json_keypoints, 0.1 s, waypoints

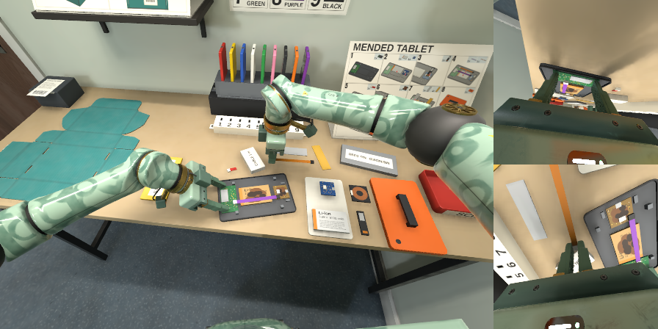R 560 -112 49, 0 0 -100, -99 17 0, 10. L 453 40 22, 6 -66 -75, 100 8 0, 64. Base. Head -4 52. Camera 152 -6 536, 62 -5 -78, -7 -100 0
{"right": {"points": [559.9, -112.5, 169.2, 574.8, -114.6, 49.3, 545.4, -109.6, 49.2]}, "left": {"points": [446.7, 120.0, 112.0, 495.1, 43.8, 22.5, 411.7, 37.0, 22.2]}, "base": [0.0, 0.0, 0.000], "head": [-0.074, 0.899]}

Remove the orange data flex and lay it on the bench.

{"right": {"points": [567.6, -122.2, 154.9, 578.2, -124.0, 35.0, 558.5, -120.4, 34.9]}, "left": {"points": [445.6, 118.5, 101.3, 494.5, 44.0, 10.6, 411.0, 37.2, 9.9]}, "base": [0.2, 0.6, 0.000], "head": [-0.057, 0.900]}
